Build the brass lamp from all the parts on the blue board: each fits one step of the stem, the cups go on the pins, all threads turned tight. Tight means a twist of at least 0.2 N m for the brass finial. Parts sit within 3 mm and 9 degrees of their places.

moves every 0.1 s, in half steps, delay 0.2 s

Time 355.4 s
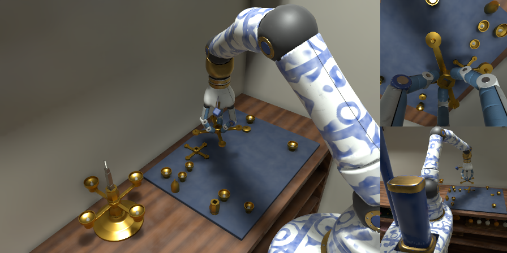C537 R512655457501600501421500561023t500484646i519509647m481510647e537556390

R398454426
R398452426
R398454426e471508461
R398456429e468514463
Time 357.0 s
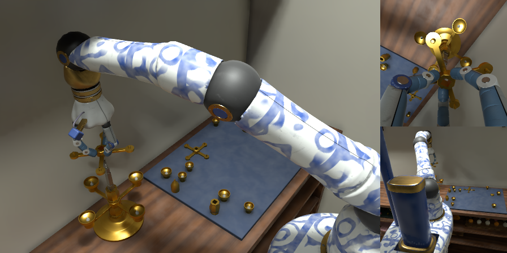C537 R443632407502600501421501561023t500484646i519510647m481510647e513570369

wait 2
R502498501
hold
R502498501
hold
Ri481494491
R500500500
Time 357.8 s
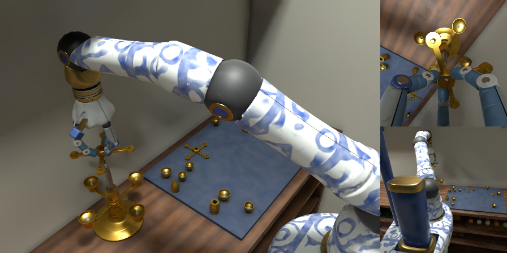C537 R443632408501600501421501561023t500484646i519510647m481510647e514570369

R503516500500502503500
R504534498
R504546498499502502500
R501550498
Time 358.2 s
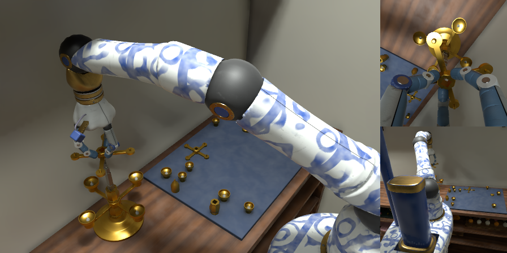C537 R443635408500600501421500561023t500484646i518510647m480510647e514569368

R500546500
R500536500
R500520500
hold
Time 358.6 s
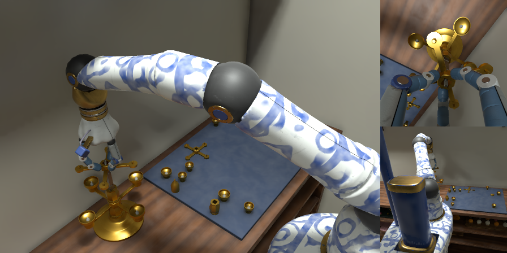C537 R443645408500600500421500562023t500484646i518510647m480510647e513570368

hold
hold
Rt500510496m520493490
hold
R501500498500498500500
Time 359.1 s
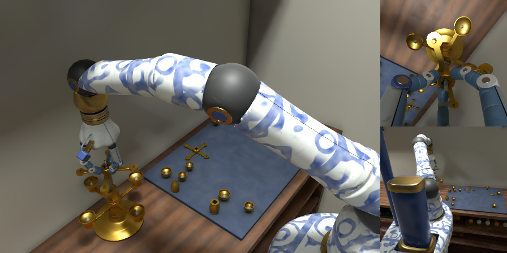C537 R443647408500600500421500562023t500484646i518510647m480510647e513571367

R501504498
R501506498500498500500
R501508498
R501508498
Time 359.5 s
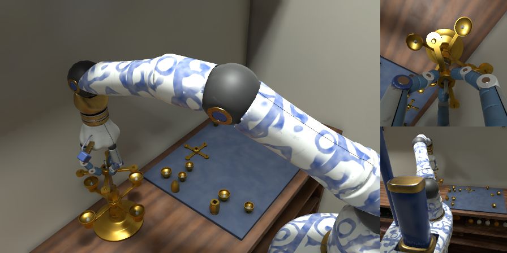C537 R443647407500600500421500561023t500484646i518510647m481511647e513571367

R500510500
R500510500
R500508500
R500508500
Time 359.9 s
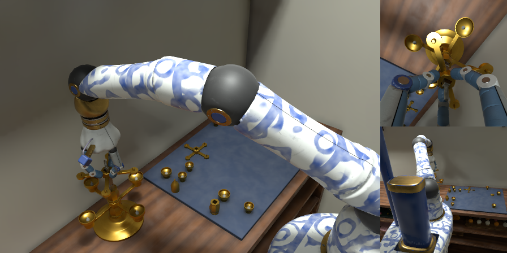C537 R443650407500600500421500561023t500484646i518510647m481511647e512571367

R500510500
R502510501
R502508501
R500508500e496506492
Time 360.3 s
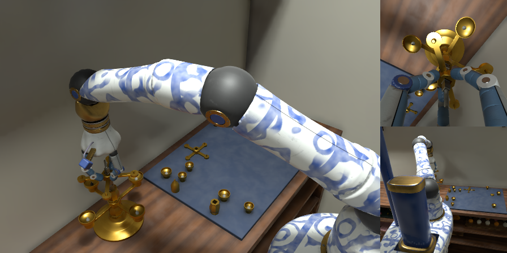C537 R443652407500600500421500561023t500484646i518510647m481511647e512572367

R500508500
R500510500
R502510501
R500510500
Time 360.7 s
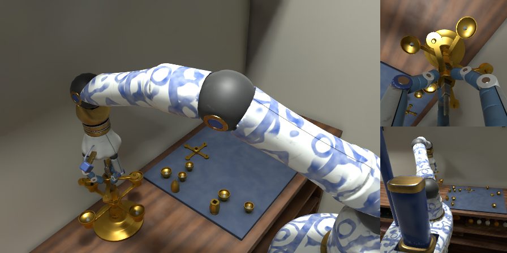C537 R443655407500600500421500561023t500484646i518510647m481511647e511573366

R500508500
R500508500
R502510501
R500510500
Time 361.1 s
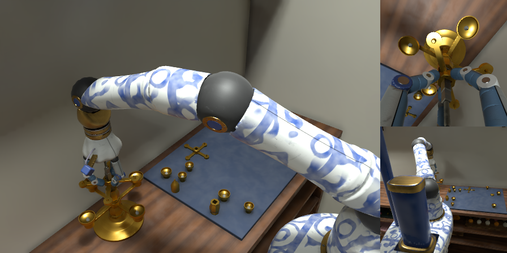C537 R443657407500600500421500561023t500484646i518510647m481511647e511574367

R500508500
R500510500
R499512502
R500508500
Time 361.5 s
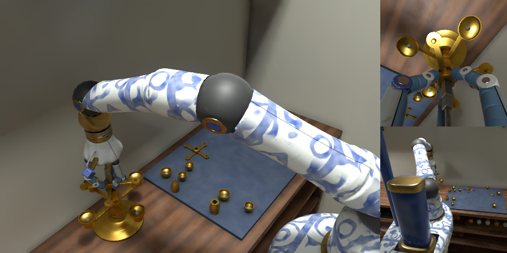C537 R443659407500600500421500561023t500484646i518510647m481510647e510574367

R500508500
R500506500502498501500
R499506502
hold
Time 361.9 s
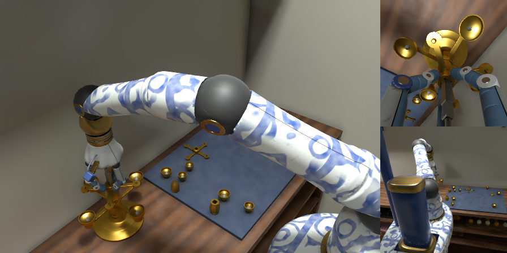C537 R443662407500600500421500561023t500484646i518510647m481510647e510575367

hold
R500498500
hold
hold
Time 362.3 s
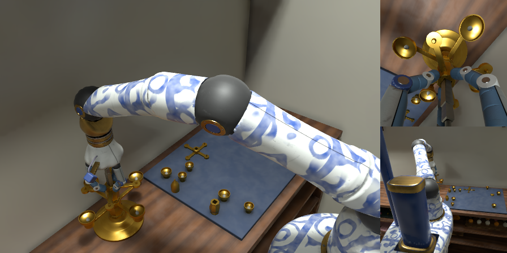C537 R443662407500600501420500560023t500484646i518510647m481510647e510575366

hold
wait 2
R499500502t500505498i490497496m511497496
Rt500499500i499500500m501500500
Ri501501500m499501500
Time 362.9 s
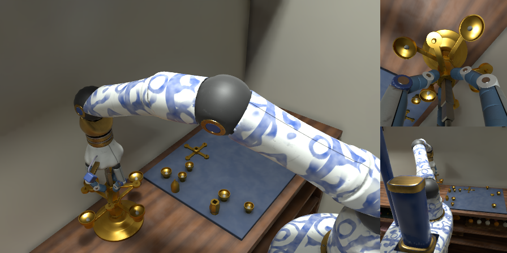C537 R443662407500600501420500560023t500484646i518510647m481510647e510575366

Rt500499500i501501500m499501500
Rt500499500i502501500m498501500
Rt500498500i502501500m498502500
Rt500489500i507504500m493504500
Rt500488500i505503500m496503500
Rt500492500i503502500m498502500
